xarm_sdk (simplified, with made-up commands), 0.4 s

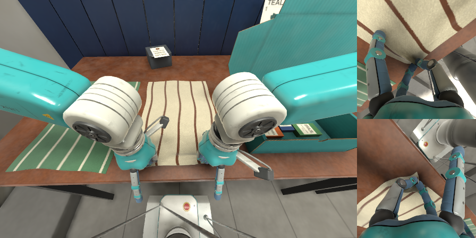R 264 -87 21, 0 0 -100, -4 100 0, 0, tips 0 -6 124, 84 0 118, 0 7 124, -79 0 120. L 255 94 19, -1 1 -100, 4 -100 -1, 0, tips 0 5 123, 78 0 121, 0 -7 123, -80 0 120. Base. Head 0 52. Camera 151 0 351, 61 0 -79, 0 -100 0
right.set_servo_cartesian([263.6, -87.1, 21.2, -179.9, 0.2, -177.6])
right.set_gripper_position(0)
right.move_thumb(0.0, -6.0, 124.1)
right.move_index(83.6, 0.0, 118.4)
right.move_middle(0.0, 6.8, 123.7)
right.move_ring(-79.3, 0.0, 119.6)
left.set_servo_cartesian([255.3, 94.1, 19.3, -179.6, 0.5, 2.2])
left.set_gripper_position(0)
left.move_thumb(0.0, 5.2, 123.0)
left.move_index(77.5, 0.0, 121.0)
left.move_middle(0.0, -6.6, 122.9)
left.move_ring(-80.4, 0.0, 119.8)
base.move(0.0, 0.0, 0.0)
head.move(0.1, 52.0)

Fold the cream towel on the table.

right.set_servo_cartesian([265.6, -88.9, 70.0, -180.0, 0.2, -177.7])
right.move_thumb(0.0, 12.7, 112.2)
right.move_index(84.2, 0.0, 118.0)
right.move_middle(0.0, -17.6, 106.4)
right.move_ring(-75.4, 0.0, 121.6)
left.set_servo_cartesian([257.3, 95.8, 66.1, -179.5, 0.4, 2.2])
left.move_thumb(0.0, -11.0, 112.6)
left.move_index(75.6, 0.0, 121.7)
left.move_middle(0.0, 16.6, 106.5)
left.move_ring(-76.0, 0.0, 121.3)
